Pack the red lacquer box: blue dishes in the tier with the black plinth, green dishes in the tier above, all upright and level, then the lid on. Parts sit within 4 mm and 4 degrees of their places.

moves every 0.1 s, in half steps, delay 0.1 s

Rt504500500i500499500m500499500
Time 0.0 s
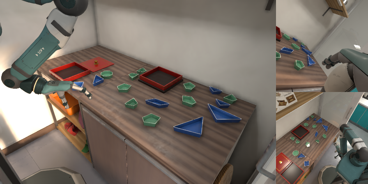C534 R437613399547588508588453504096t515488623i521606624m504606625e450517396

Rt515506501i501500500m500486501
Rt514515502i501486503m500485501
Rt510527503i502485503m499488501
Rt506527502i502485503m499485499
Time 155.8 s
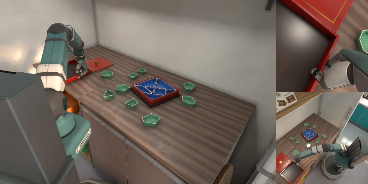C534 R395654524451580464565560547000t537554616i520556625m505540564e414558446

Ri501490497
hold
hold
R500478500
R502452501
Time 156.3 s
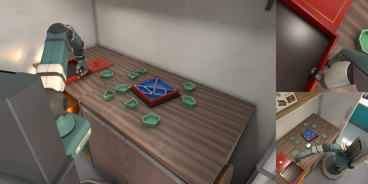C534 R395654524451580464565560546000t537555616i521557626m505540564e414558446

R503418500
R509400495503504500500
R534408481502514501500
R561432467500526500500
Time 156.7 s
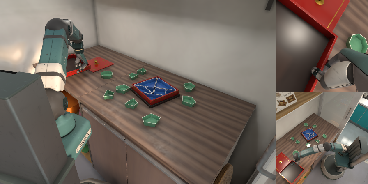C534 R396640524451580465565560546000t537556615i521557626m505540564e415552443

R582464456497536500500
R592486451497540500500
R594498448497542500500
R594498448498544499500
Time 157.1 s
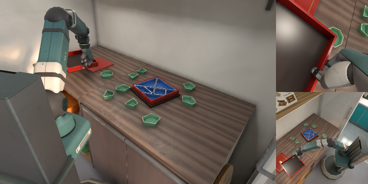C534 R411631516444579476574561528000t537556615i521557626m505540564e422540434

R596498447498544499500
R594498448498544499500
R594498448497546500500
R594498448497546500500
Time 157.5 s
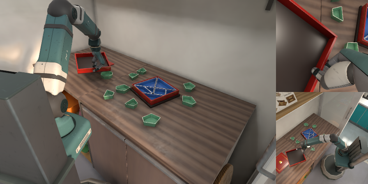C534 R428631507440579490579561506000t537556615i521557626m505540564e430532426

R593498450498546499500
R593498450498546499500
R592498451498546499500
R595498451498548499500
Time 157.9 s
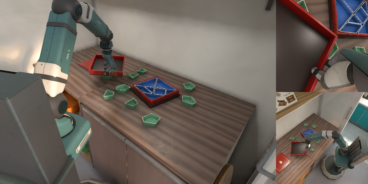C534 R450631496440580510576560474000t537556615i521557626m505540564e437528420

R593500453498548499500
R593500453497548497500
R592498454496548499500
R593498453497548497500
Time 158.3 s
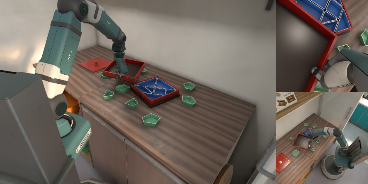C534 R467631488446580526565559451000t537556615i521557626m505540564e444527415

R592498454498548499500
R591498456497548497500
R588498459497546497500
R580502462498540499500
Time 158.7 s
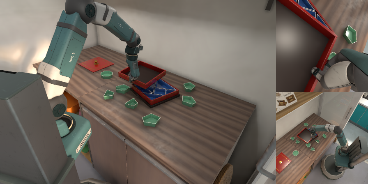C534 R490631477460582541541556428000t537556615i521557626m505540564e452527411

R554510475500528497500
R526516488501514498500
R507512498501506498500
hold
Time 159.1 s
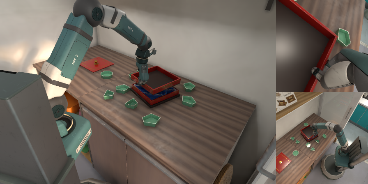C534 R503633471469583547525554420000t537556615i521557626m505540564e458529410

R499500502503500497500
hold
R497498503
R499496502503500497500
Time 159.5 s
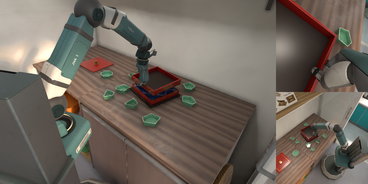C534 R503634471470583547524554420000t537556615i521557626m505540564e458530411

hold
R499504502501502498500
R496518505498504499500
R494528508498506499500
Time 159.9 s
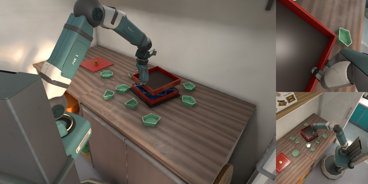C534 R503634472471583548524555420000t537556615i521557626m505540564e458530411

R494530508498508499500
R496526505498506499500
R497518503
R499512502
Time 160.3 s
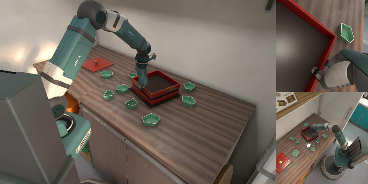C534 R502640473472584547520553418000t537556615i521557626m505540564e460532414

R497504500
hold
hold
hold
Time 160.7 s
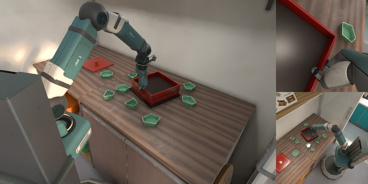C534 R502642473472584547520553417000t537556615i521557626m505540564e460533414

hold
hold
R496496505
hold
hold
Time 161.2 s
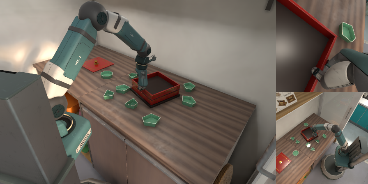C534 R502642473472584547520553417000t537556615i521557626m505540564e460533414

hold
R497500500
R496500499t491510495i501493498
hold
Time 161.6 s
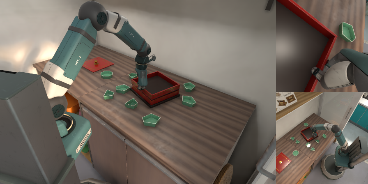C534 R502642473472584547520553417000t537556615i521557626m505540564e460533414

hold
hold
Rt504489504i500499500
Ri500499500
Rt504489504i500501500
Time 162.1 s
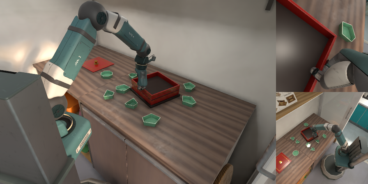C534 R502642473472584547520553418000t540552617i521557626m505540564e460533414

Rt504490503
R499502502499500502500t504499500i500499500
Rt505503498i500499500
Rt505505497
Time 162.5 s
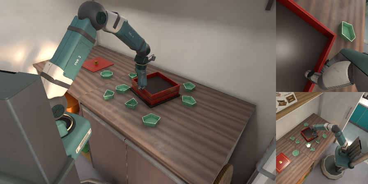C534 R502642473472584547520553417000t545543620i521558626m505540564e460533414

Rt504504497
hold
hold
hold
hold
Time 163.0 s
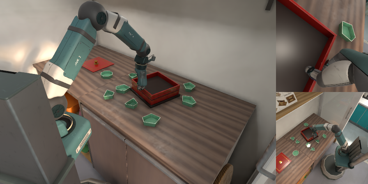C534 R501642473472584547520553417000t550548616i521558626m505540564e460533414

R503500500
hold
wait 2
R497500497t500499501
R495496496
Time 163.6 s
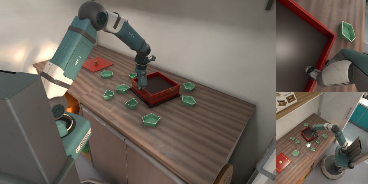C534 R502642473472584547520553417000t550548616i521557626m505540564e460533414

R495476496
R503454500500498500500t497499502
R533442507507492498500t495498502
R571446512514486493500t495498502
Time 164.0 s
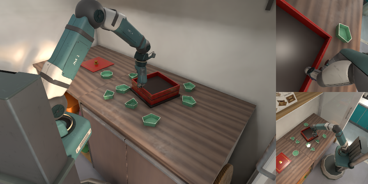C534 R502636473472584547521553418000t548546618i521557626m505540564e458531413

R604468516519480487500t496499501
R621490520521476484500
R630502521519472480500
R632504523519470477500
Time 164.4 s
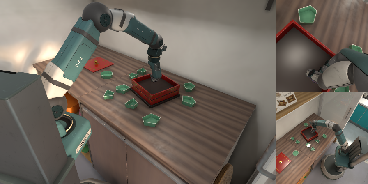C534 R524630476472580553538560430000t544545620i521557626m505540564e464533411

R634504522517468473500
R636504524516468471500
R636506524513468469500
R636506524511468468500
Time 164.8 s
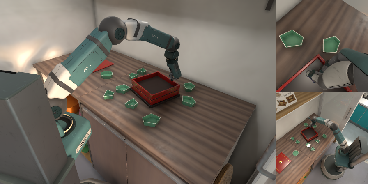C534 R552630482473579555563558448000t543545620i521557626m505540564e476545413

R634514522507468467500
R624526522505470468500
R584558515503480477500
R541582507503490487500
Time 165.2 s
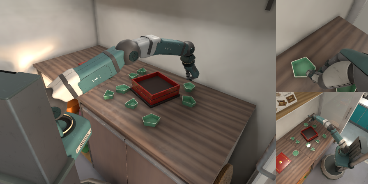C534 R578634486478582553584544467000t543545620i521557626m505540564e489566416

R513576503
R503556503
R502528501
R500510500
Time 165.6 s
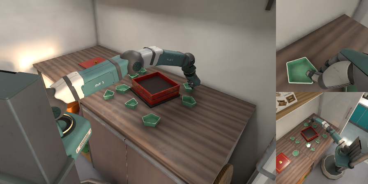C534 R581648487479583552586541469000t543545620i521557626m505540564e492577417

hold
hold
Ri500492497
Rt503500500
Ri500493497
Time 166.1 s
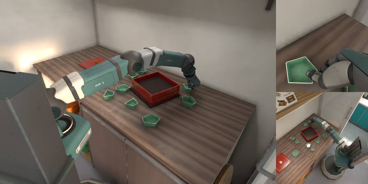C534 R581649487480582553586541469000t543545620i521555625m505540564e492577417

Ri500496498
hold
hold
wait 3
R500512500
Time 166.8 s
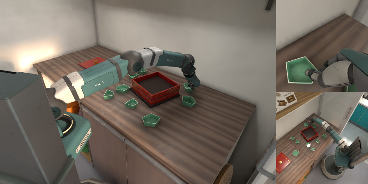C534 R581649487480582553586541469000t546545620i521547622m505540564e492577417

R500524500
R500534500
R501534498
R501532498
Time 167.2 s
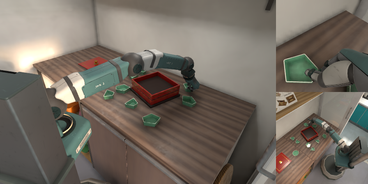C534 R581654487480582553586541469000t546545620i521547622m505540564e493580417

R500528500
R500516500
hold
hold
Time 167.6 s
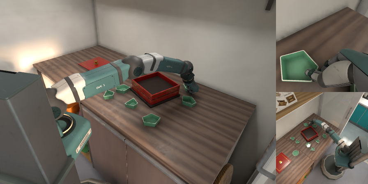C534 R581658487480582553586541469000t546545620i521547622m505540564e493583417

hold
Rt488508499
hold
Rt487508498
Rt487508496i499500499
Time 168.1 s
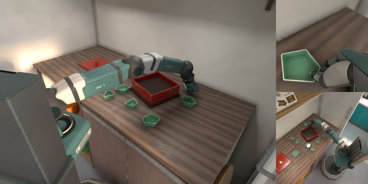C534 R581658486480582553586541469000t538550619i521548622m505540564e493583417

Rt488508496i499500499
Rt488508496
Rt488507497i500497498
Rt488506498i501495497
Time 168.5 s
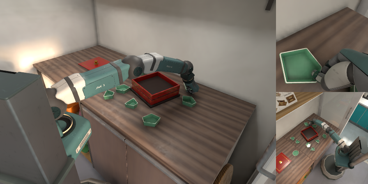C534 R581658486480582553586541469000t533553618i520550622m505540564e493583417

Rt488505499i500492497
hold
hold
hold
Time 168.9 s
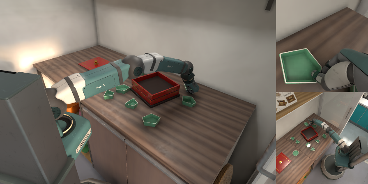C534 R581658486480582553586541469000t533552618i520549622m505540564e493583417

R500480500500500500500
R500452500
R500414500
R496392499
